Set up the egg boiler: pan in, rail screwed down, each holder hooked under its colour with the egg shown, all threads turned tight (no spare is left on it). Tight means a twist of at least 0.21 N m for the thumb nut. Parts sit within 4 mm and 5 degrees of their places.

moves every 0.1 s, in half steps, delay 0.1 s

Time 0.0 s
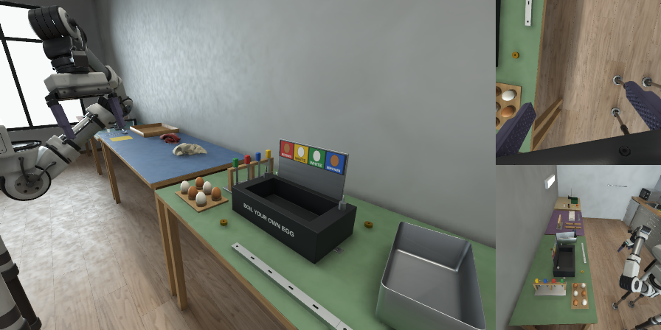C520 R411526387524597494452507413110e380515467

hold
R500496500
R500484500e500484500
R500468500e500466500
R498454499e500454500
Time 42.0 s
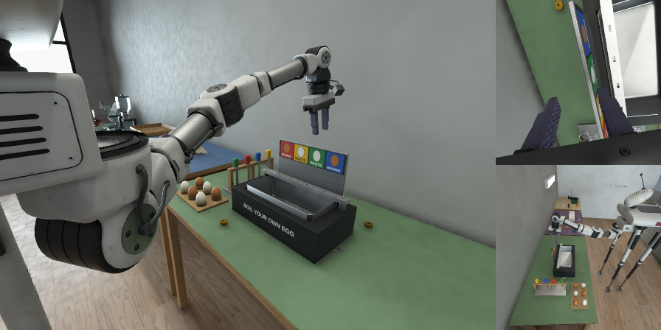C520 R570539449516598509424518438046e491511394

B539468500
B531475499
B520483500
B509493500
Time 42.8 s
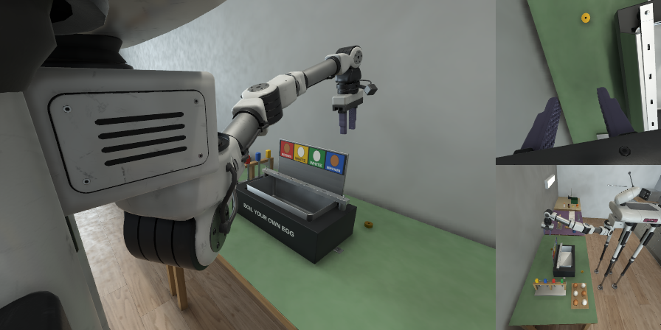C520 R588539449516598509424518438046e509511394

hold
hold
R511518493
R525542484502502501500
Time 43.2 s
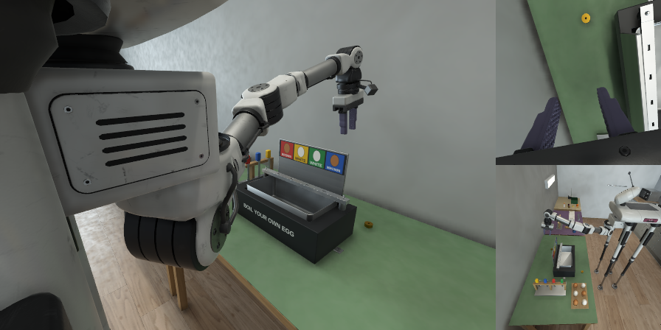C520 R589540449516598509424518438046e509511394

R542572477505508507500
R551592469508514512500
R553606463512518514500
R550612460512520517500
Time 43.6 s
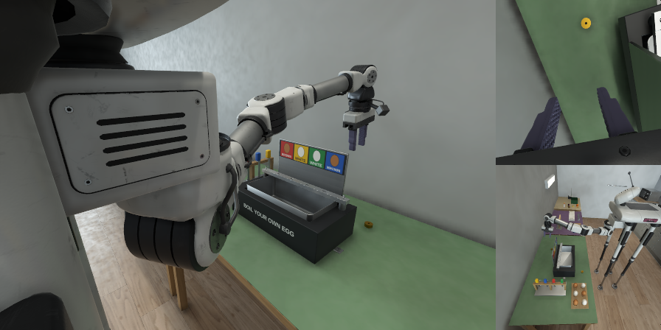C520 R598558442510599513417516446046e513519395

R541614458510520516500
R533616455510520516500
R523616455509520517500
R521616455509518517500
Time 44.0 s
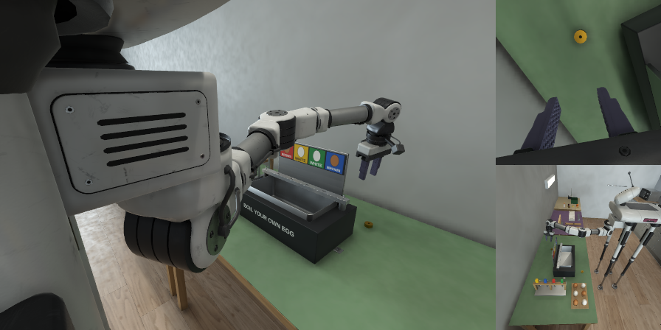C520 R606583433500598520409508460046e520529394

R518616455509516517500
R517612457507516513500
R511588468504510508500
R507560482502504504500
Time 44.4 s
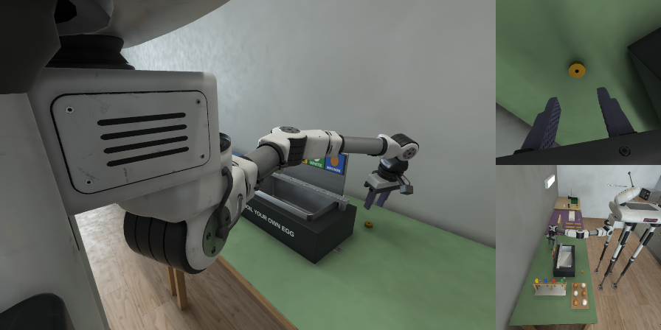C520 R609605425493596525405500470046e525538391

R503530490
hold
hold
R500498503
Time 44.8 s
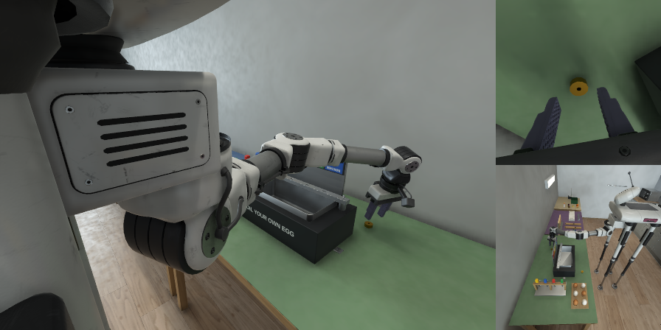C520 R609609424492596525405500470046e526540391

hold
hold
R499516504
R497532510
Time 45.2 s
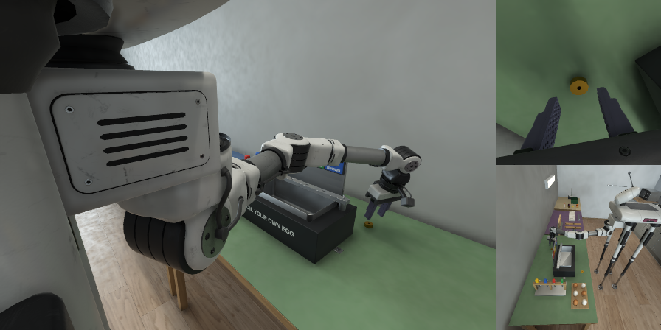C520 R609610424492596525405500470046e526541391

R496544512
R496546512
R497540510
R497530507
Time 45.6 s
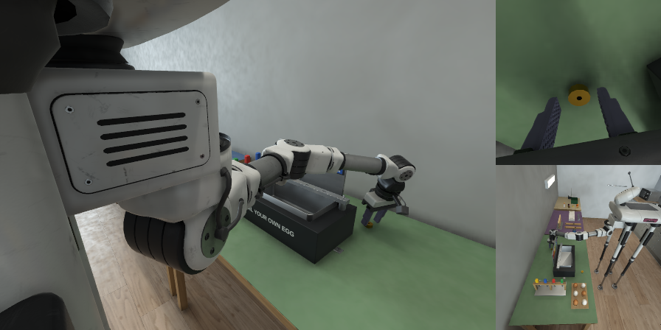C520 R608619427492596525405500470046e527545390

R499516504
hold
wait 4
R498498499
hold
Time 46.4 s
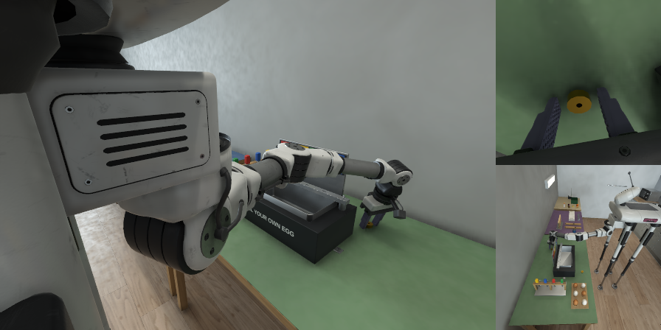C520 R608621427492596525405500470046e527546390

hold
hold
R500500500500500500475
hold
hold
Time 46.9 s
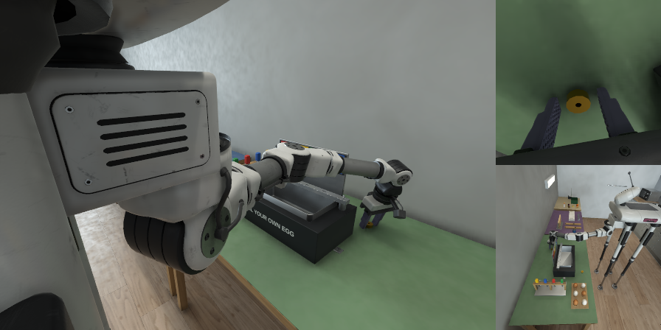C520 R608621427492596525405500470042e527546390

hold
hold
hold
R501488498
R501466498500500500490
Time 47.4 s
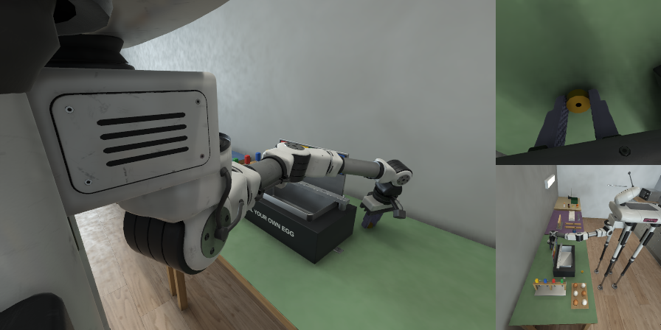C520 R608620427492596525405500470027e527546390

R496434492
R491402480500496500500
R483384463500490500500
R478380444499484502500
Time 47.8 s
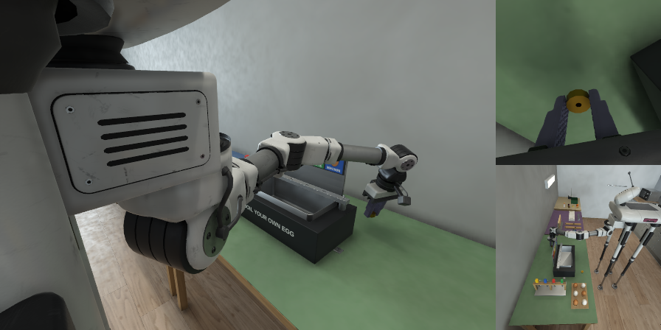C520 R606602423492596525405501467027e523536393

R465388438499480502500e467442512
R451396440499478502500e458448515
R431412458499478502500
R411426480499478502500
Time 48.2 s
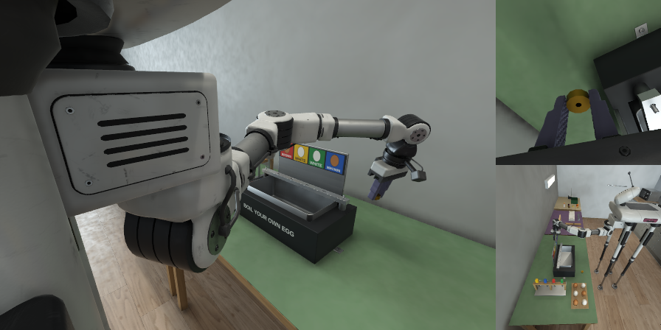C520 R599582412488596524410500456027e516527395

R399448498499480502500
R399470511499484502500
R422494512499490502500
R455514508
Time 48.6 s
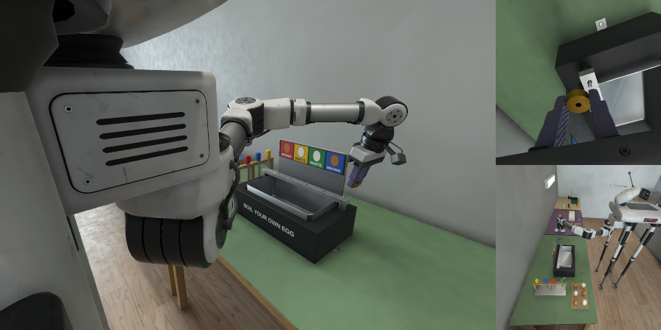C520 R579573412485596522417500445027e499519400

R483520505500498500500
R496514502
hold
hold
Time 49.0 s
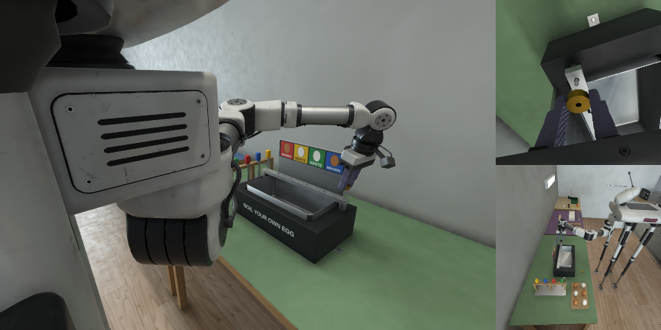C520 R575576412485596522417500444027e493520401

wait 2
R500502503
R500504503
R500508500
R500510500
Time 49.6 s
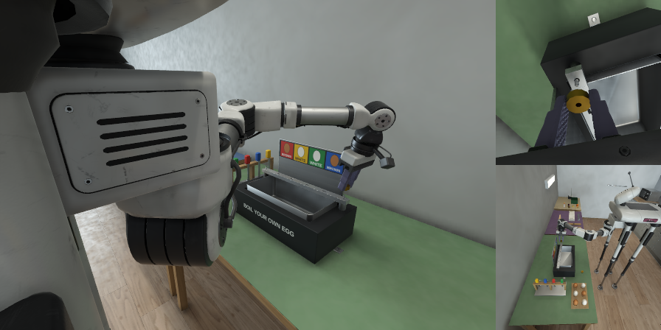C520 R575577413485596522417500444027e493520401

R500510500
R500508500
R500508500
R500510500
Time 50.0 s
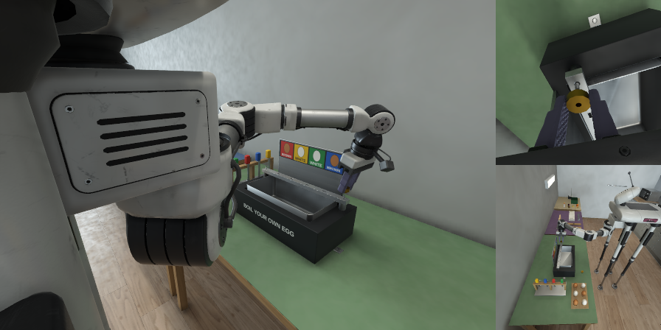C520 R575579413485596522417500444027e493521401

R500510500
R500510500
R500508500
R500508500
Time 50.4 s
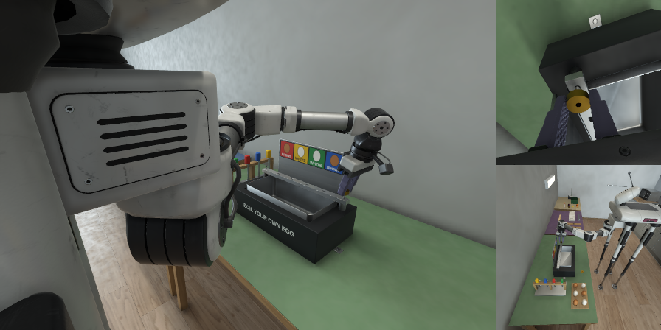C520 R575581413485596522417500444027e493522401

R500510500
R500510500
R500510500
hold
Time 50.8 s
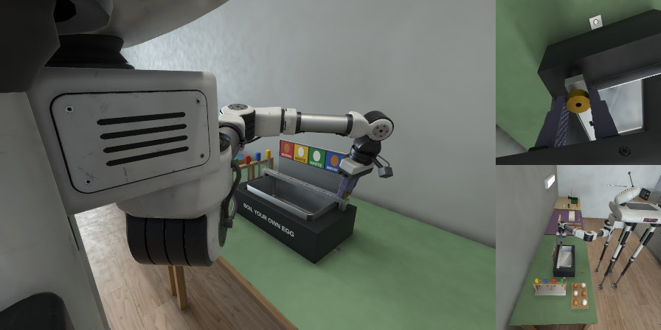C520 R575583413485596522417500444027e493523402

R500504500
hold
hold
R500500500
hold
hold
hold
R500500500500500500511
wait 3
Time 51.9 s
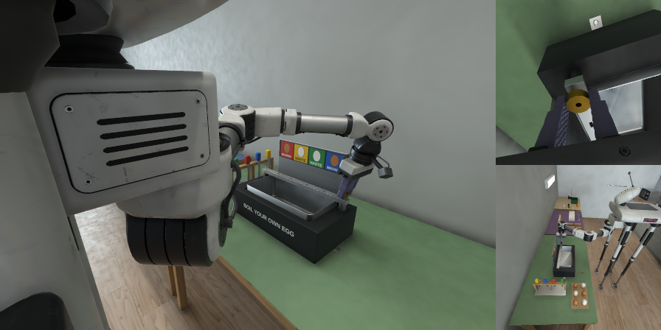C520 R575583413485596522417500444036e493523402

hold
hold
R500502500495500496500
R500502500486498489500
R498502499475496483500
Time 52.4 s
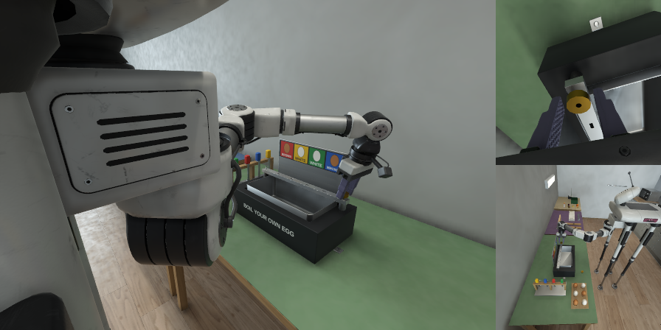C520 R575583412488598518418500443038e491525402

R499502502471494479500
R500504500474496482500
hold
R500500500
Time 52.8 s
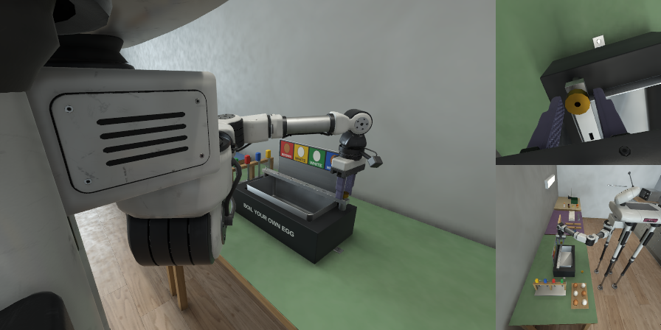C520 R575584412499600501419500441038e485530404

R500498500500500500500
hold
R500500500500500500485
R500502500
R500502500500518500500
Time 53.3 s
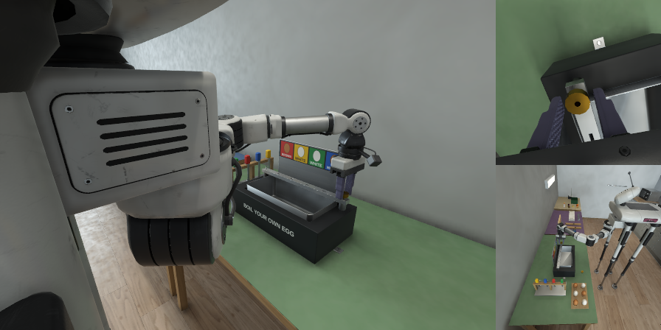C520 R575584412500600501419500441038e485530404

R500500500500564500500
R500500500499604502500
R498500499499620502493
R498500499500624500500
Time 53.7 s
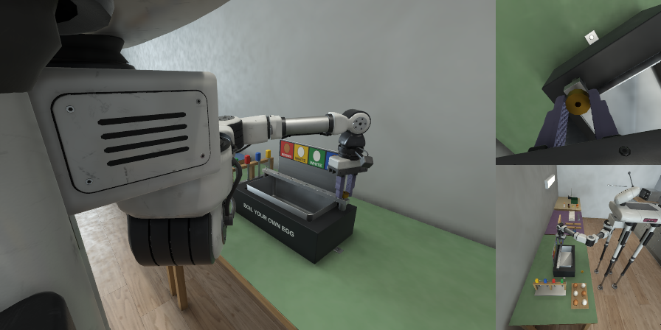C520 R575584413499600501401499488027e486531404

R498500499500624500500
R497500498499624502500
R496500499499622502500
R496500499499604502512
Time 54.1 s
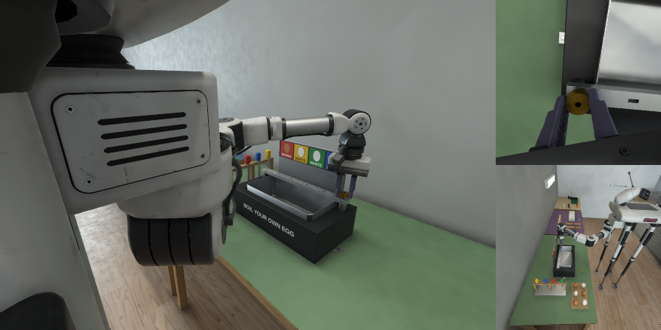C520 R576584412500600501428499570026e486532404

R496500499499560502500
R496500499499502502500
R494500501499438502500
R496500502499394502500
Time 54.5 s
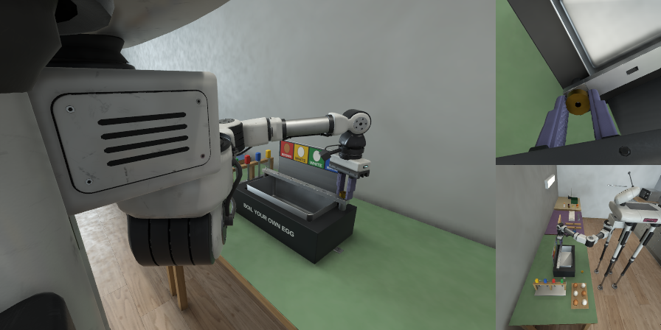C520 R575584412500600501450499587033e485532404

R500498500500378500500e500498500
R501500498500378500500
R500500500500378500500
R499500502500376500500
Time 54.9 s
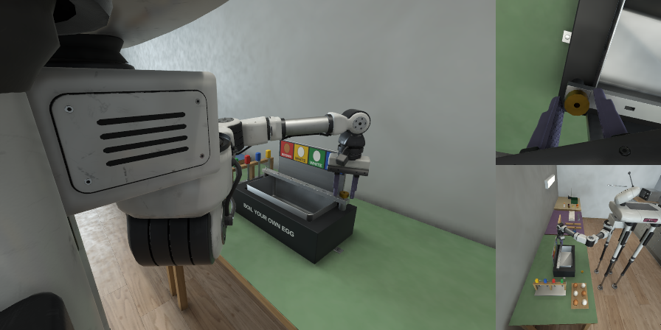C520 R575584412500600500402499519038e485531404

R500498500500376500500
R500500500500396500485
R500500500500442500500
R500500500500500500500
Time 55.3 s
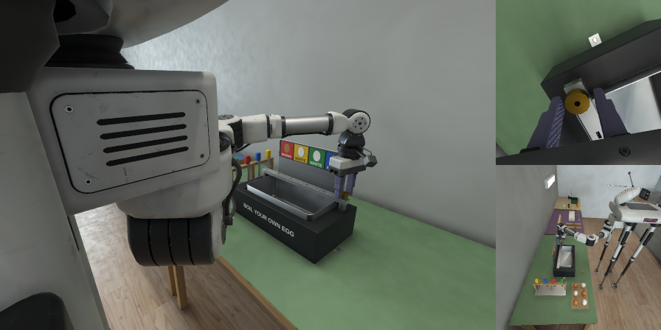C520 R575584413500600500417500444038e485530404

R500500500500562500500
R500500500500604500500
R500500500500620500500
R498500499500622500494
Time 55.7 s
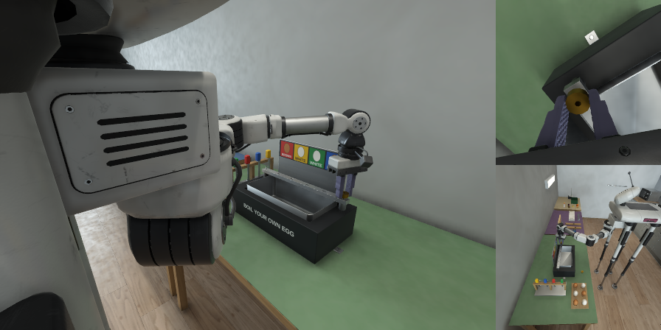C520 R575584413500600501401500489026e485531404

R498500499499624502500
R497500498499624502500
R496500499500624500500
R496500499500606500512
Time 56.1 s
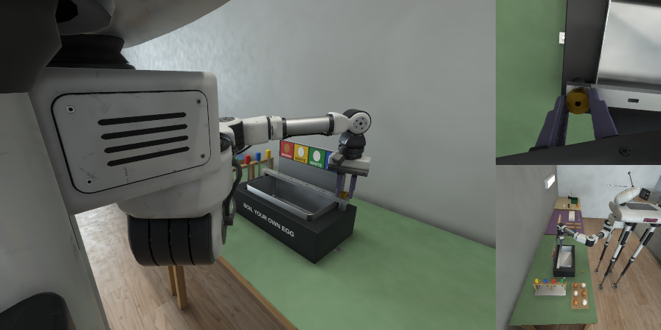C520 R576584413500600500428500570026e486532404

R494500501500560500500
R494500501500500503500
R494500501500438503500e500504500
R494500501499396502500
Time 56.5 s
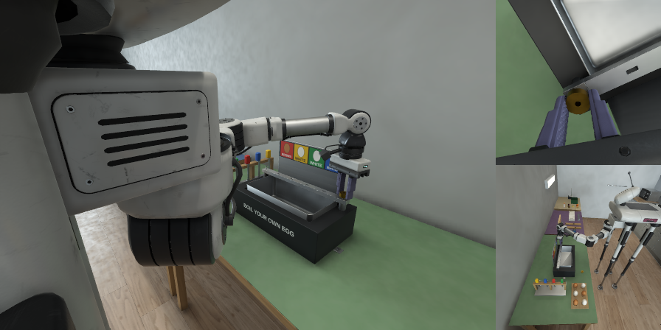C520 R576584412500600501455500589026e486532404

R497500500500378500500
R500500500502376501500
R501500498502378501500
R500500500500378500500
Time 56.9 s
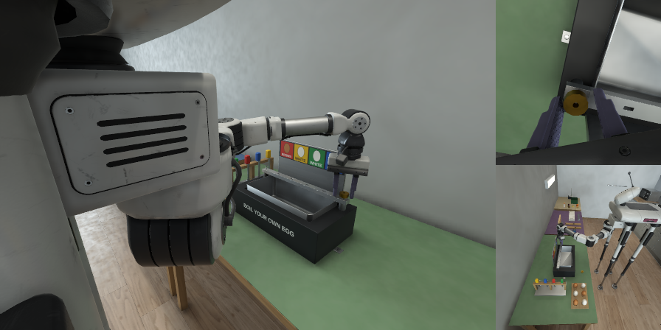C520 R575584413499600501402499518038e486531404

R500500500501376498500
R500500500501394498485
R500500500500442500500
R500500500500500500500
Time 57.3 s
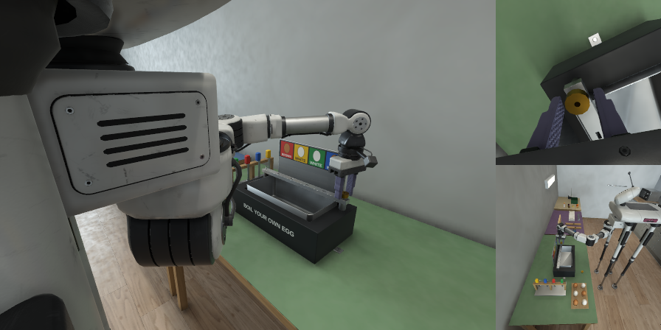C520 R575584412499600501418500443038e485529404

R500500500500562500500
R500500500500604500500
R498500499499622502494
R498500499499624502500
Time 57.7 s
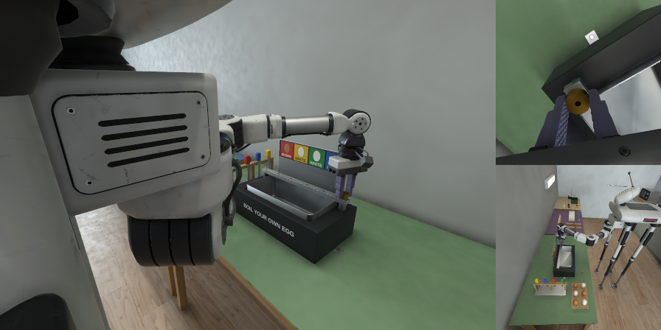C520 R575584413500600501401500488026e485530404

R498500499499624502500
R497500498499626502500
R496500499499626502500
R496500499499606502512
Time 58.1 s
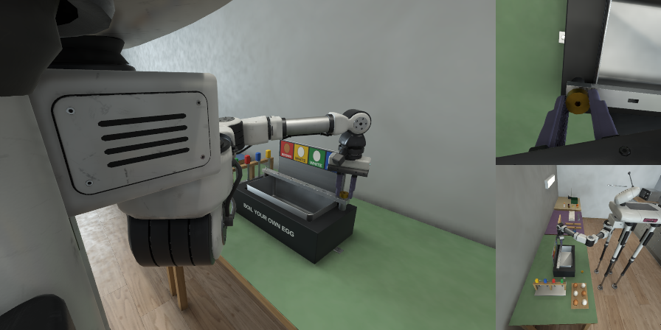C520 R576584413500600501428499570026e486532404

R494500501499560502500
R494500501499502502500e502510501
R494500501499440502500
R498500499500396500500
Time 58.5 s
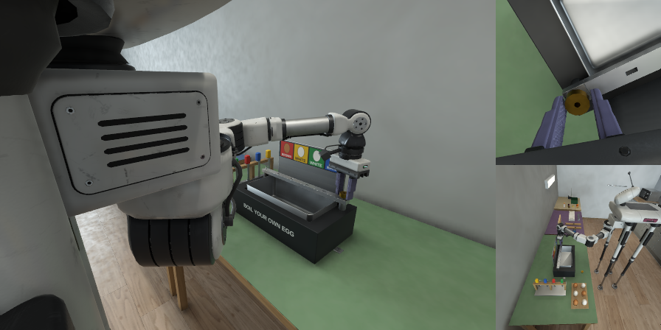C520 R575584413500600500450500586038e485533404

R500500500502380501500
R500500500502378501500
R500500500500376500500
R500500500500376500500
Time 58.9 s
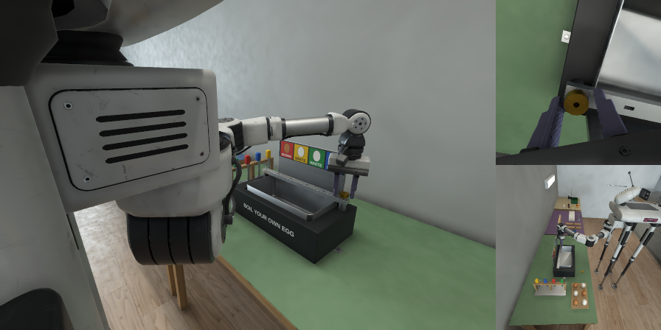C520 R575584413499600501402499519038e485531404

R500498500500378500500
R501498498500396500500
R500500500501440498500
hold
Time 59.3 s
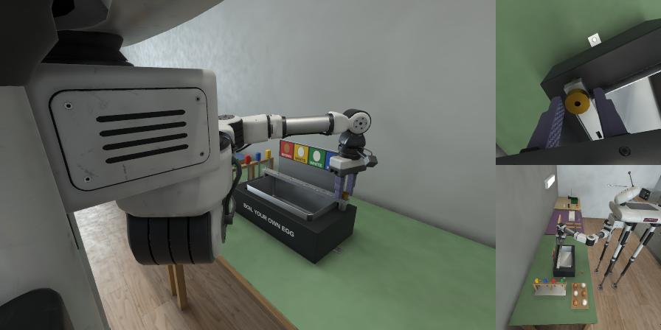C520 R575584412499600500418499443038e485530404

R500500500500498500500
R500500500
R500500500500500500485
hold
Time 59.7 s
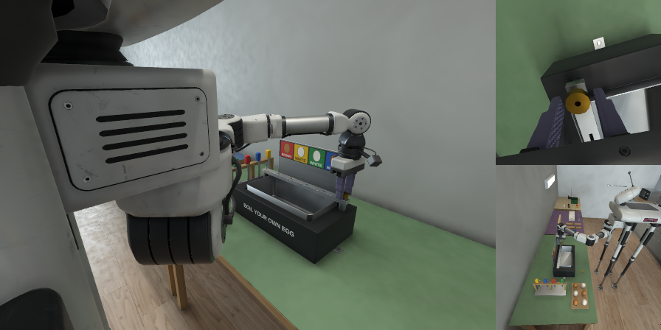C520 R575584413499600501420500441038e485530404

R500500500500520500500
R500500500500566500500
R500500500500604500500
R498500499499620502494
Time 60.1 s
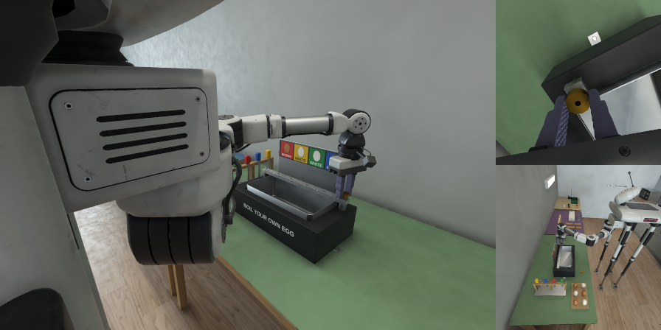C520 R575584413500600501403500478026e485530404

R498500499499624502500
R498500499499624502500
R497500498499624502500
R496500499499624502500e502516501
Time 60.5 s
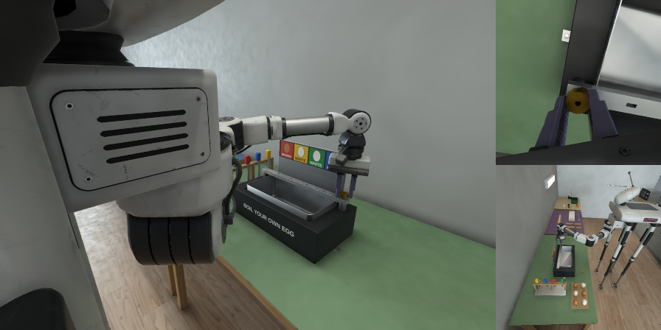C520 R576584413500600501421500562026e486532404

R496500499499604502512
R494500501499558502500
R494500501500500503500
R494502501500438503500
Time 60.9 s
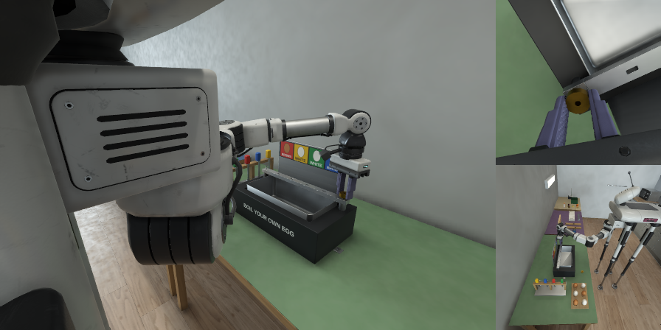C520 R576584412500600501455499589026e486533404

R494502501499396502500
R498500499500380500500
R500500500500376500500
R500500500500376500500
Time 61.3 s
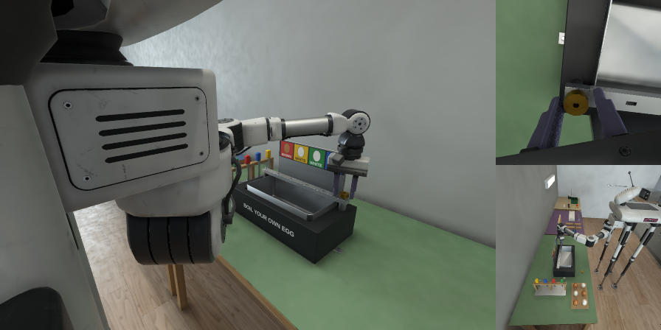C520 R575584413499600501404499529038e485532404

R500500500500376500500
R500500500500378500500
R500500500500396500485
R500500500500442500500
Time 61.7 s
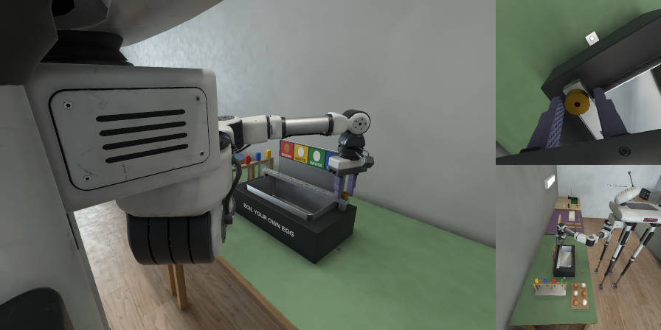C520 R575584413499600500415500448038e485530404

R500500500500500500500
R500500500500562500500
R500500500500604500492
R498500499500620500500
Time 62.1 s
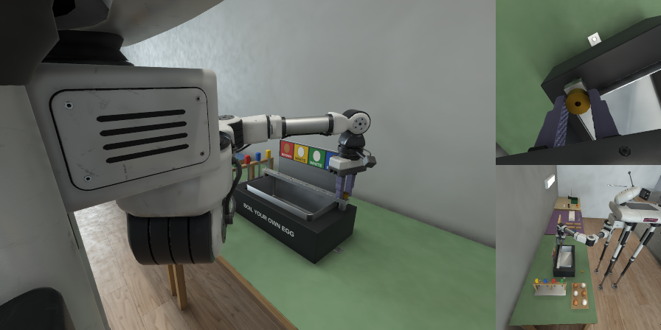C520 R575584413499600500403500477027e485531404

R498500499500624500500
R498500499500624500504
R497500498499624502500e504514501
R496500499499624502500
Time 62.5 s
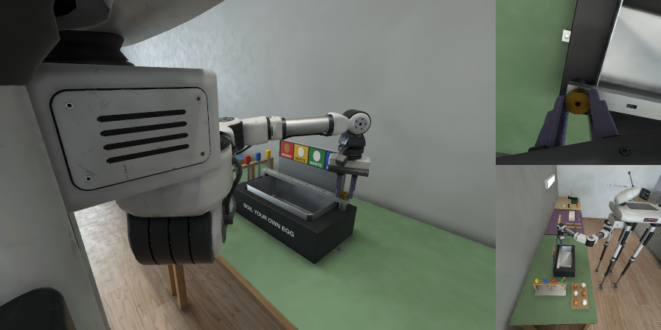C520 R576584412500600500421499561026e486532404

R496500502500606500511
R496500502500560500500
R500500500500500500500
R503500500500438500500
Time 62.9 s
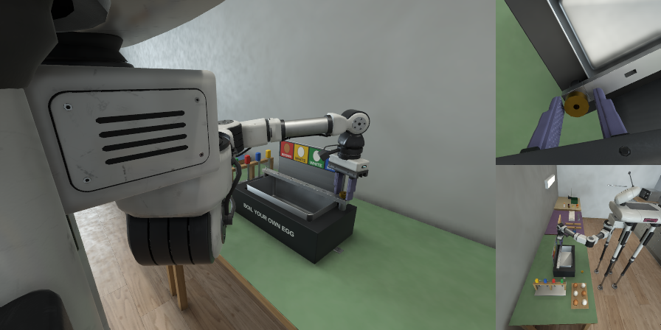C520 R575584413500600500455500589037e485533404

R500500500502396501500
R500500500502380501500
R500500500500376500500
R500500500500376500500
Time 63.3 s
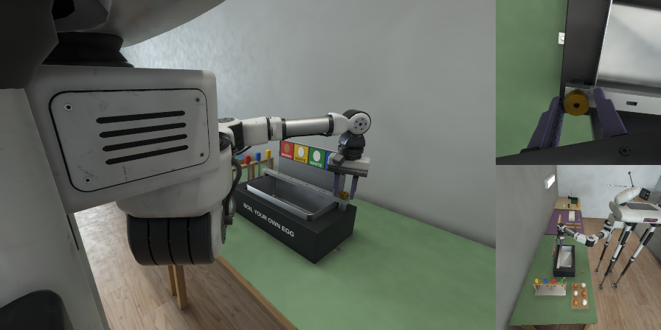C520 R575584413499600501404499529037e486532404

R500498500500376500500
R500498500501378498500e500498500
R500500500501396498485
R500502500500442500500
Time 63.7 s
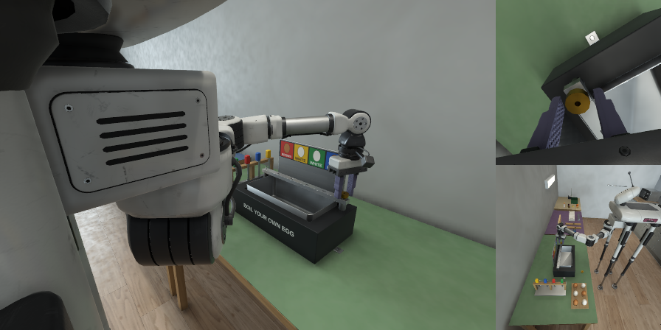C520 R575584413499600501411500455037e486531404

R500500500500500500500
R500500500500562500500
R500500500500604500500
R500500500499620502500
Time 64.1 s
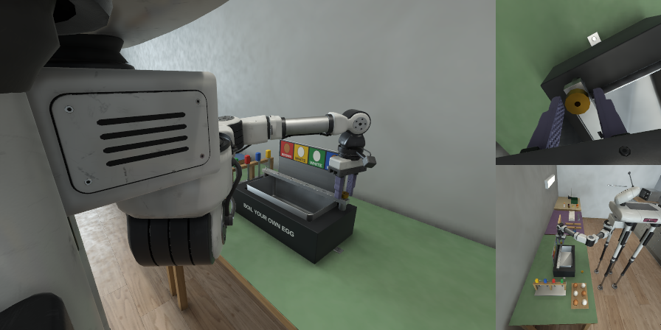C520 R575584413499600501402500478031e485531404

R500500500499622502500
R498500499500622500500
R497500498500624500500
R496500499499624502492
